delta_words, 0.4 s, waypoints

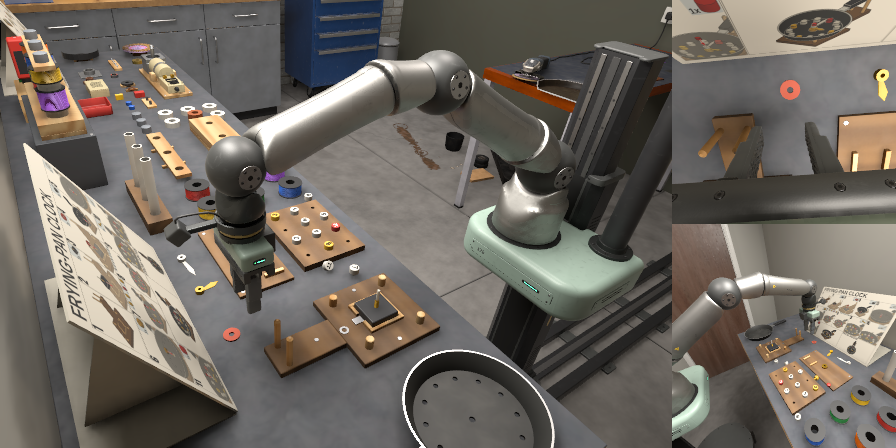R -108 512 531, 1 100 0, -54 1 84, 42. Camera 600, 3 57 82, 100 -6 0

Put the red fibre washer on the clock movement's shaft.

R left 27 down 44 near 7 tipaway 0
